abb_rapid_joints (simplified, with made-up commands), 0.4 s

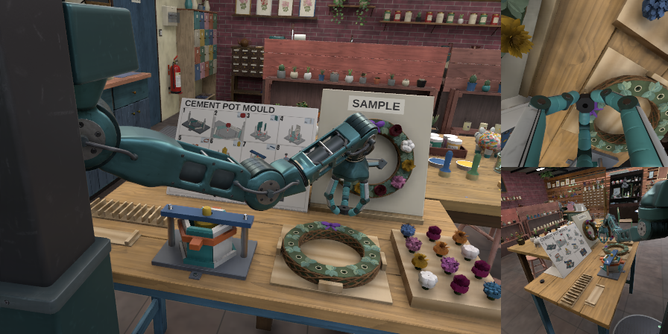R joints 56 60 58 30 -89 137, 464 -473 79, 0 0 -100, -100 10 0, 24, tips 0 -18 152, 17 10 152, -19 11 152. Torso joints 506. Base. Camera -411 -327 520, 92 12 -37, 14 -99 4
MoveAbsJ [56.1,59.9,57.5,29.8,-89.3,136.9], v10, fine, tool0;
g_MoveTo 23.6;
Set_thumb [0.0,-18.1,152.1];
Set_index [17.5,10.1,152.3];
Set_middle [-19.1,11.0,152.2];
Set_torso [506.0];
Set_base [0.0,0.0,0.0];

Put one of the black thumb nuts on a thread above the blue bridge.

MoveAbsJ [56.0,59.3,57.1,29.8,-88.4,136.4], v100, fine, tool0;
g_MoveTo 8.6;
Set_thumb [0.0,-8.1,147.7];
Set_index [3.4,2.6,145.1];
Set_middle [-4.7,3.4,145.8];
Set_torso [541.1];
Set_base [0.1,0.0,0.0];
